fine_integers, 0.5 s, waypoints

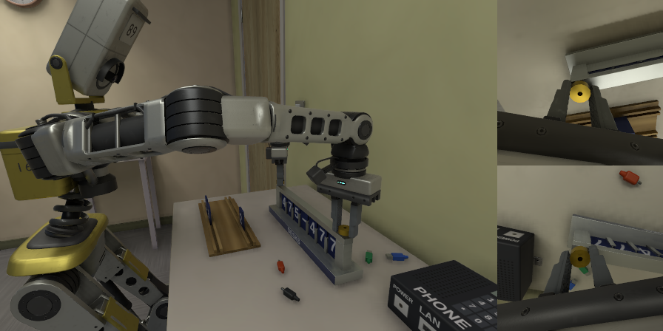R 584 -335 118, 0 0 -100, -45 89 0, 26. L 574 7 117, 0 0 -100, -41 -91 0, 26. Base. Camera 278 -754 392, 23 94 -26, 97 -25 -4
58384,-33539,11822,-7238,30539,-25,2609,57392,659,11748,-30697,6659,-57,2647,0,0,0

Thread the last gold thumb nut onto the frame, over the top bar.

58399,-33515,11664,-16040,26990,-6,4208,57364,670,11607,-31272,-2853,-38,4247,4,-2,0
